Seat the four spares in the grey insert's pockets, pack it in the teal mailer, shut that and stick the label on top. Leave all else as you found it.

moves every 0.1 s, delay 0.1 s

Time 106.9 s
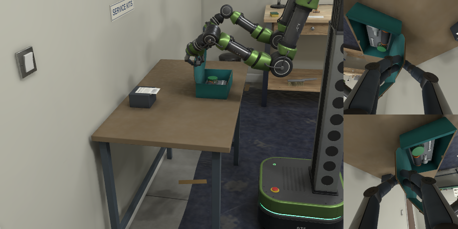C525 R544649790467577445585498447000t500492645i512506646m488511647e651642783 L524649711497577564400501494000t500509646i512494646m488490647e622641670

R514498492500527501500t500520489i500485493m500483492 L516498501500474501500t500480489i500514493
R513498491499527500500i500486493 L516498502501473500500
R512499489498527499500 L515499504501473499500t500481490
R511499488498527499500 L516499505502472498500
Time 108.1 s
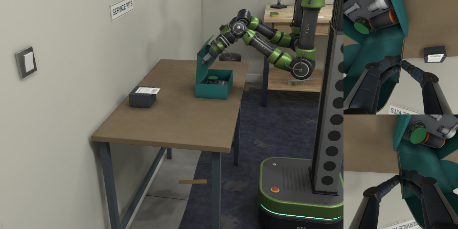C525 R555650778431572488513496401000t500493644i512508647m488507645e675645776 L539650716446572544441505419000t500508644i512494646m488493645e650645666

R523516480501509522500 L529516506510491521500i500517492
R524519485504504525500 L528519501509495524500
R524523489505501526500i500480490m500490495 L527522498508499525500
R524526491506499526500 L525525497507501526500i500519490m500512494
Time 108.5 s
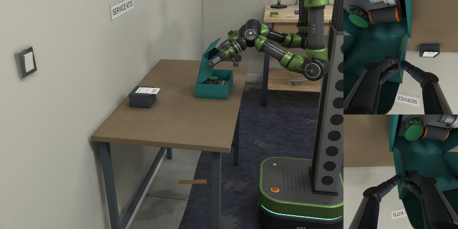C525 R561654773416554498502499400000t500493644i512508647m488506645e691642782 L547654717427553542451501413000t500508644i512492646m488494646e663642654

R523528492506498526500 L523527496507502526500
R521530493507498526500 L521529496507502527500
R519532495507498526500 L519530496507502527500
R517534496507498526500 L518531496506501527500
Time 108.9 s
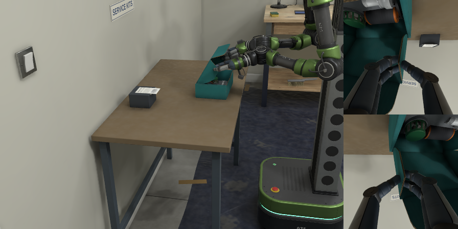C525 R568661772404528501501506400000t500493644i512508647m488506645e700639789 L553661715415528545451494413000t500508644i512492646m488494646e670638644

R515535497507498526500 L515532497506501527500
R512534497507499525500 L513531498506501525500
R508526497505499519500t500518491i500479489 L509523500504502519500
R505516498
